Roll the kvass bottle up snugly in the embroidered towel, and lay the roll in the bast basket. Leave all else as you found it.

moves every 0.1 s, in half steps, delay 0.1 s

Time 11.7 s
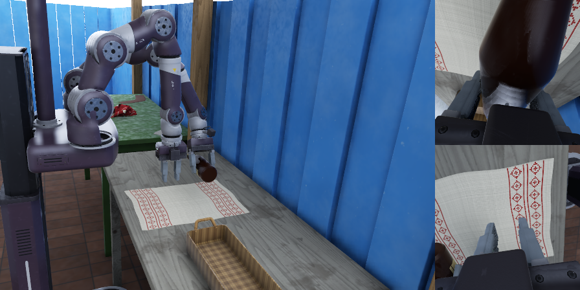C519 R469630526500600500408500460033e456504518 L498637566519588457592500540068e447529585

B478482500
B467473500
B460468500
B460468500
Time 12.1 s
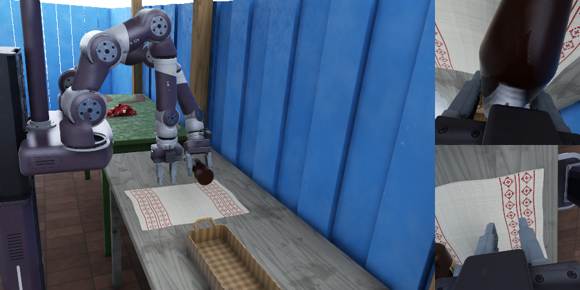C519 R463630514500600500409500460033e449503503 L492637554519588457592500540068e439529571

B465472501
B475480501
B488490500
hold
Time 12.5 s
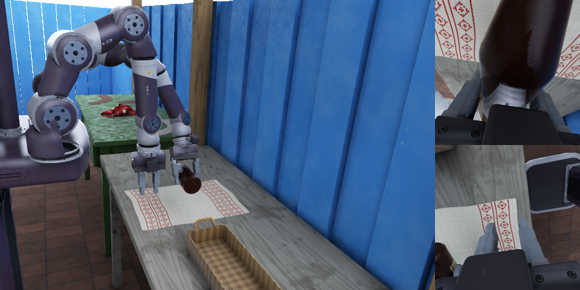C519 R454630497500600501409500460033e442504491 L483637537519589458592500540068e432530558

hold
hold
hold
hold
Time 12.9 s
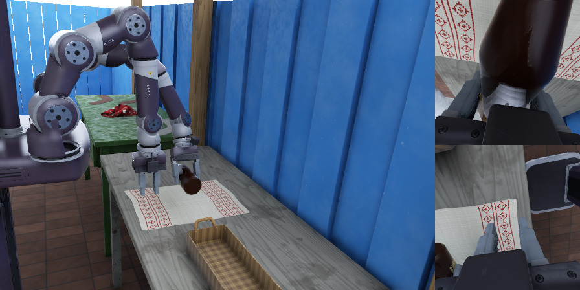C519 R455630499500600500409500460033e443504491 L484638539518588457592500540068e433529559

hold
hold
hold
L496520504
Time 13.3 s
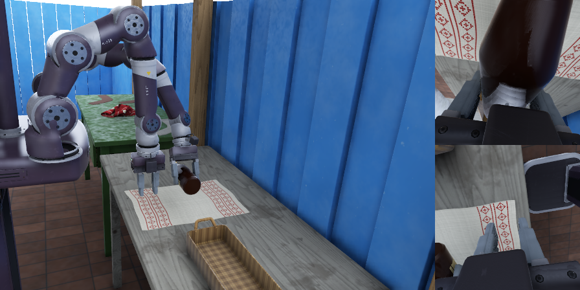C519 R455630498500600500409500460033e443504491 L484637538519588457592500540068e433529558

L492544504
L490564506500498500500
L490568508
L492560508
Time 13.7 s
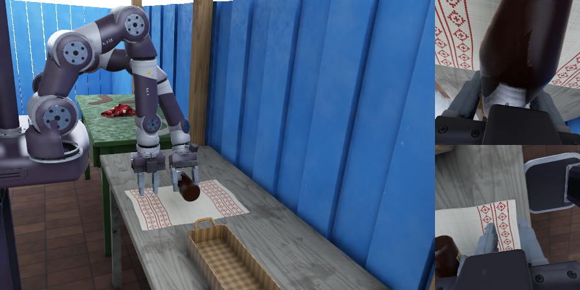C519 R455630498500600500409500460033e443504491 L483649539519588457591501541068e435540560

L492544506
L494530502
L496520500
L496508500
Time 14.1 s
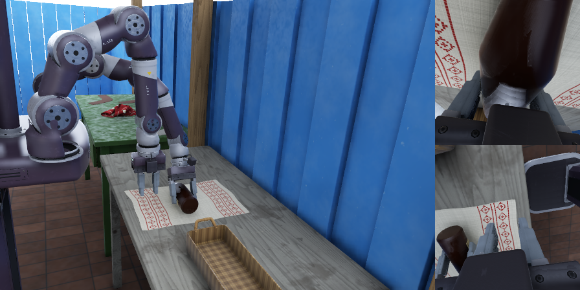C519 R455630498500600500409500460033e443503491 L482659540519588457591500541068e437547560

hold
hold
R498506500 L496510500500500500522
R498514500 L494506502
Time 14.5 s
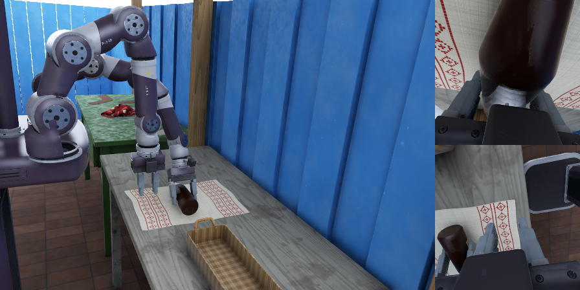C519 R455630498500600500409500460033e443504491 L482659540519588457591500541068e437548560

R498520500 L492484510
R496524500 L487456520
R494532500 L481436529
R494536500 L471428535502500502485
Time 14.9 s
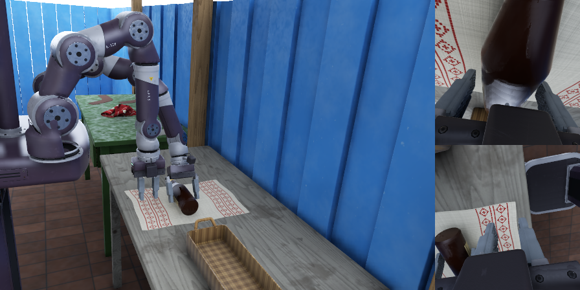C519 R455635498500600500408500460033e446509493 L481654543520588458591499541090e434540563

R494538500 L447444541518498508500
R494540500 L423468544538498515460
R496536500 L409486542545500519465
R498532500 L403494539547502521483
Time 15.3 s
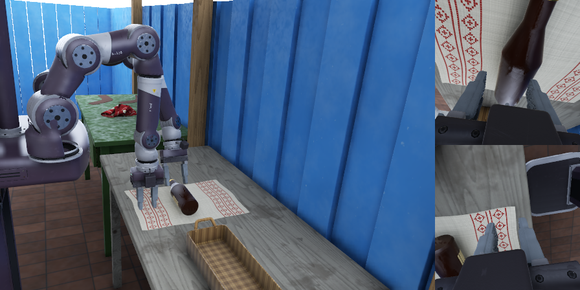C519 R454644498500600500408500460033e450518497 L469644552514596474591498542041e429525561

R496528500500498500500 L397496537539502523500
R496524500 L391498535527504523500
R498518500 L385504535515502518500
R498512502500500498500 L383508533506500510500
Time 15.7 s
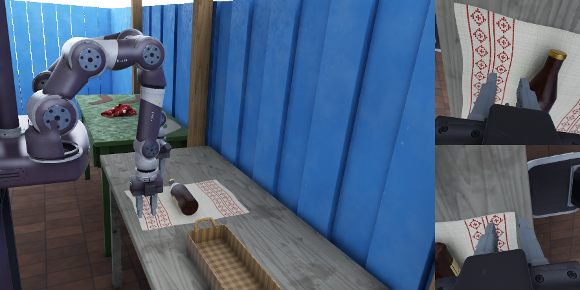C519 R453650498499600500409499459033e453523498 L447643560499600498591502540032e428518560

R496506500 L391514529502500502500
Re455508467 L407522525502498496500e501514542
Re451502465 L434530516500498496500e509530536
Re447504463 L462536511502500498500
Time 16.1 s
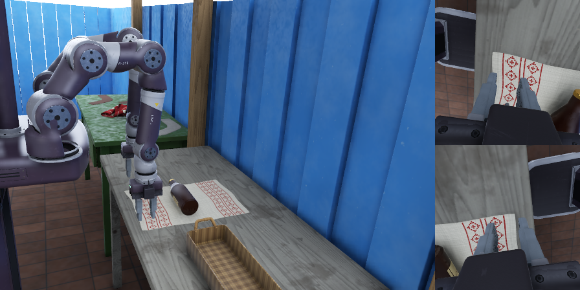C519 R453652498500600500409500459033e453524499 L426647566499600499591501541032e428521568

Re447504463 L482526506502500498500
Re447504463 L492510502
Re447504463
Re447504463
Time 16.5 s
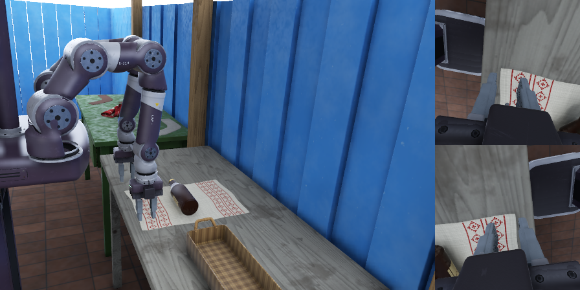C519 R453652498500600500409500459033e453524499 L422652568500600500591500541032e429525570

Re447504463
Re447504463
Re453506467 L500498500
R500500500 L502498500
Re453504465
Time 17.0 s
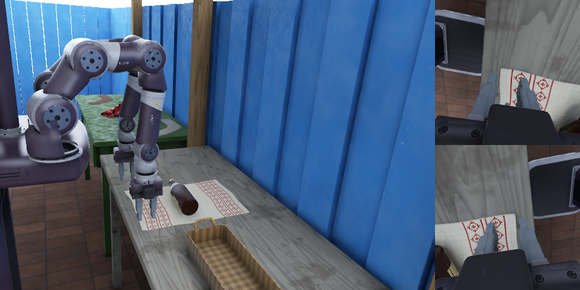C519 R453652499500600500409500459033e453524499 L423652568500600500591500541032e429525570

Re453502465
Re453502465
Re451502465
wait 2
R494518504 L502518492
R490538508 L506538484
R490542510 L506544484
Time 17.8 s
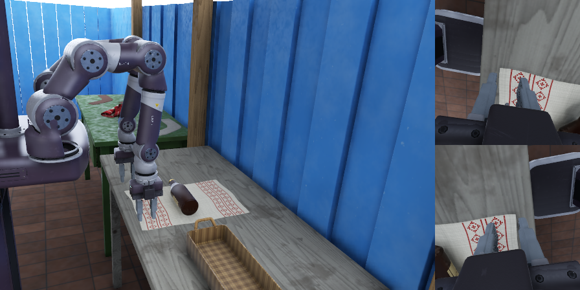C519 R452655499500600500409500459033e454529501 L423655567500600500591500541032e431529568

R492538508 L506538488
R494532504 L502532492
R496524500 L498526496
R498512500 L498512498
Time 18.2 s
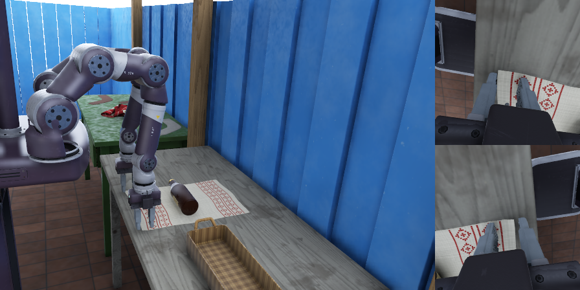C519 R451663501500600500409500459033e455536504 L425663565500600500591500541032e434537567

hold
hold
hold
hold
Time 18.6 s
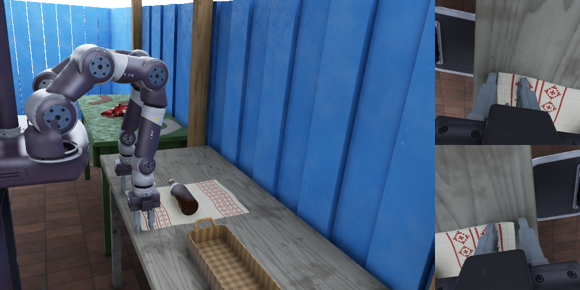C519 R451664501500600500409500459033e455536504 L425663565500600500591500542032e434537567

R504504502500500500490 L502506500498500500490
R508504504500500500480 L506506502498500500490
R510504504 L504504502500500502490
R506504502500500502494 L508504504500500502490
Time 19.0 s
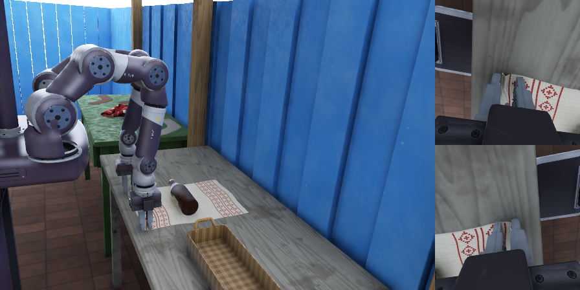C519 R452664501501600500409501459012e455536504 L426663565501600500591499542012e434537567

R508504504500500502494 L508504504498500502494
R510506504 L510506504498502500494
L506506504500500500500
R506502502 L504502504
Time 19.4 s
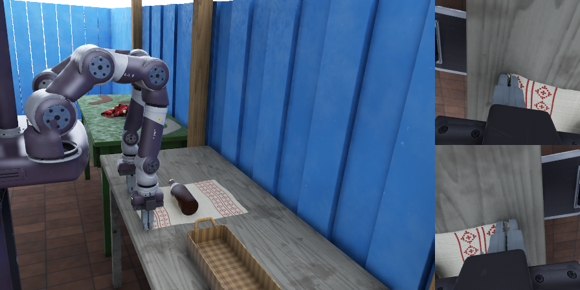C519 R454664502500600500409500459006e456536504 L427663566500600500591500541003e434537567

R506482502 L506484502
R508460502 L508462504
R512444504500500500495 L510444504
R518436508 L514438506
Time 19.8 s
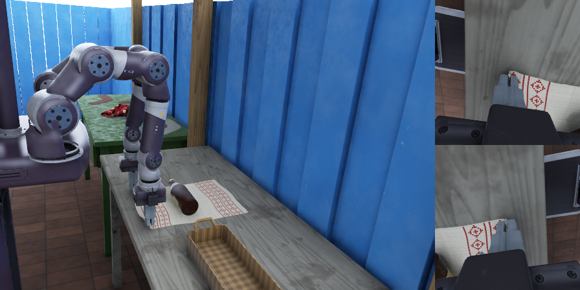C519 R456657503500600500409500459001e454529502 L429657567500600500591500542003e432529567

R530434515 L524434511
R540436517e483448480 L534434515
R538444517e483458480 L532444515
R528458513 L524458511
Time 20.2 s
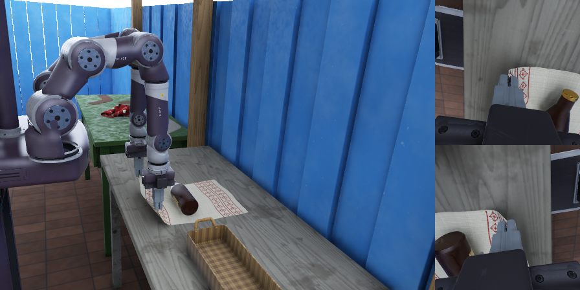C519 R463643506500600500409500459001e450517497 L435643569500600500591500542003e426517567

R516478506 L512478506
R506492502 L502492502
L500498500
hold
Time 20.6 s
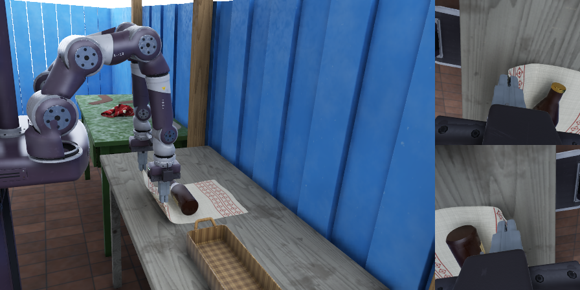C519 R466640507500600500409500459001e450516497 L437640570500600500591500542003e424514567

hold
hold
B504500500
B514500500
B527500500
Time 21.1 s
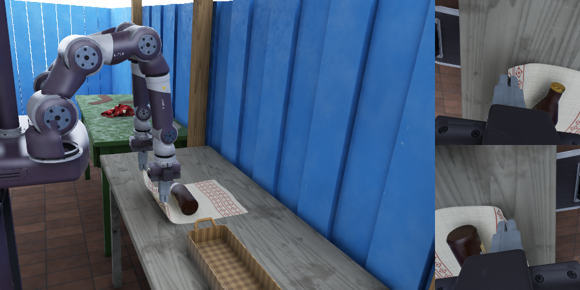C519 R467640508500600500409500459001e452516498 L439640571500600500591500541003e427514568

R504502502500500500500 B540500500
B549500500
B554501500
B552501500
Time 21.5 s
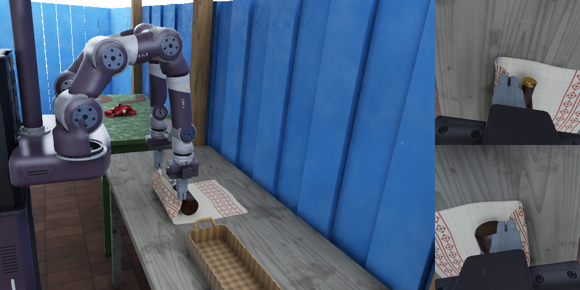C519 R486641516500600500409500459001e470516506 L458641579500600500591500542003e445514576

B546500500
B536500501
B523500500
B509500500
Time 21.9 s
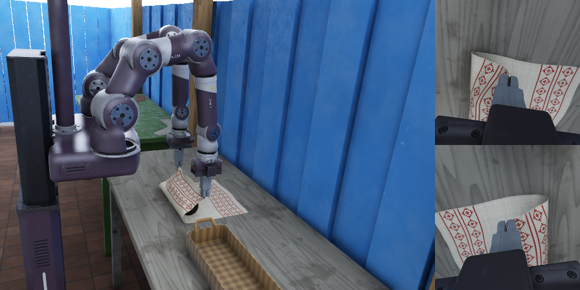C519 R501641523500600500409500459001e484515512 L473641586500600500591500542003e459514582

hold
hold
hold
hold
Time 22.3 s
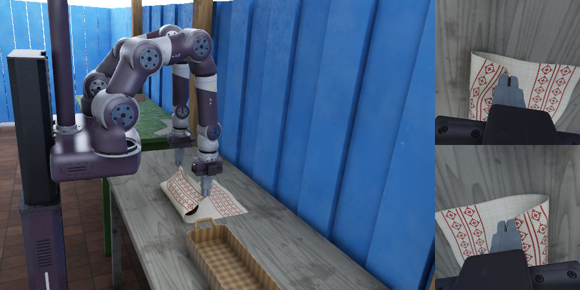C519 R500640523500600500409500459001e485515512 L472640586500600500591500542003e460514582

hold
hold
hold
R498500500 L498500500
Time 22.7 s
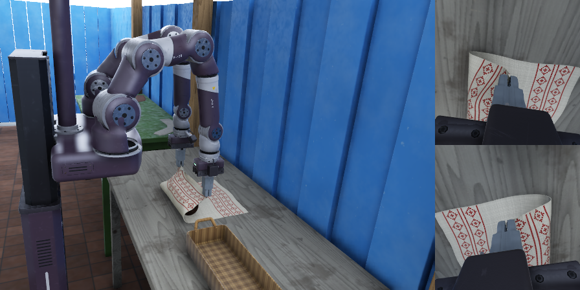C519 R501641523500600500409500459001e485515512 L472640586500600500591500542003e460514583

R510512504 L510512504
R520528511 L520528509
R516538508 L516538508
R506542504 L506542504
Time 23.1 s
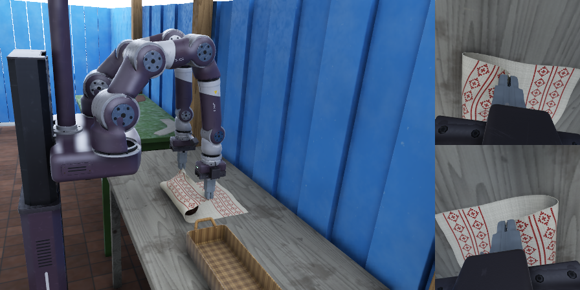C519 R504646525500600500409499459001e488521514 L475646588500600500591501542003e463520584

R498538500 L496538498
R494530498502500498522 L492530496500502498521
R496518498 L496516498
R498506498500500500526 L500504500500500500513
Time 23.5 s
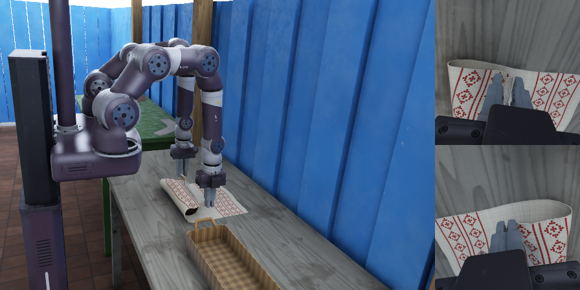C519 R503653524500600500409500459023e490527516 L475653587500600500591500541024e466526585

R500498500
R500494500 L500494502
R500472496 L494472508
R496448494500500500505 L486450516500500498506
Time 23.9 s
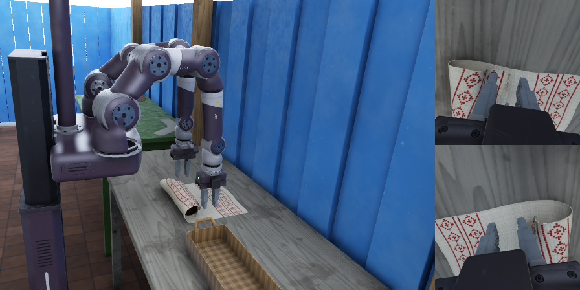C519 R504651524500600500409500459030e490525515 L475650588500600500591500541030e464524585

R474440499 L459440521
R448448509500500500508 L433442526500500500510
R423470520 L415452532
R405492529500500500508 L405462533500500502509
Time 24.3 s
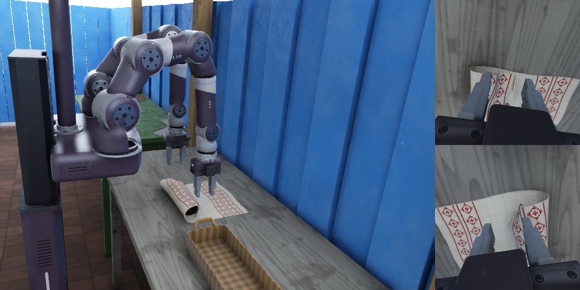C519 R494641526500600500409500459043e481515516 L463639594501600500591499541046e454512590

R399504533 L401464531
R397506533500500502508e425504534 L405464529500500502505e461480523
R397504531e411508519 L423472522e447472536
R399502531500500500504 L442480514e453482525
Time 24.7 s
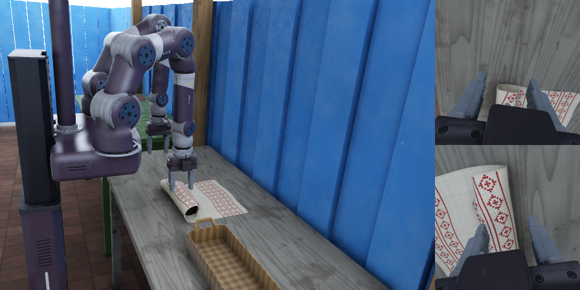C519 R473642533500600500409500459059e466515524 L444631601501600500591499541060e441504599

R419502524 L466490505
R443500518
R472500511
R490498506 L502498496500500500500
